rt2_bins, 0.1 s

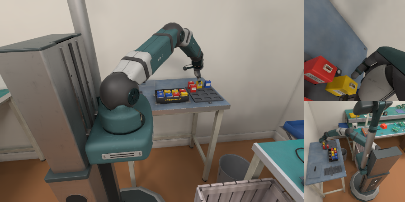R 536 592 56, 27 -13 -95, 27 96 -5, 23, tips 15 21 124, 15 73 125, 6 43 74. Base. Camera 127 -422 497, 5 87 -49, 100 -8 -3

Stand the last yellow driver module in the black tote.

0 128 128 128 128 128 128 207 128 133 128 128 126 128 128 128 128 128 128 128
